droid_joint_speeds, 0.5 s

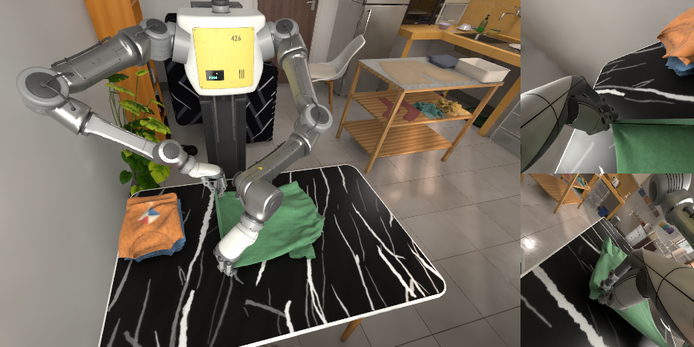R joints 66 61 -111 122 4 -9 41, 459 -95 798, 18 15 -97, 0 99 15, 0, tips 17 43 135, 27 54 136, 7 52 136, -11 52 132. L joints 62 15 -65 65 59 -41 4, 749 -97 799, 6 -8 -99, -57 82 -10, 0, tips 20 -55 130, 28 -57 137, 6 -45 132, -11 -51 132. Torso joints 716. Base. Camera 1094 -113 1461, -71 20 -67, 23 97 4

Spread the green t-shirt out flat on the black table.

[-0.17, 0.09, 0.03, -0.14, -0.06, 0.17, -0.11, 1.00, 0.000, 0.000, 0.000, 0.000, 0.000, 0.000, 0.000, 0.000, 0.000, 0.000, 0.000, 0.000, 0.02, -0.29, -0.04, -0.39, -0.08, 0.11, 0.04, 1.00, 0.000, 0.000, 0.000, 0.000, 0.000, 0.000, 0.000, 0.000, 0.000, 0.000, 0.000, 0.000, 0.000, 0.000, 0.000, 0.000]
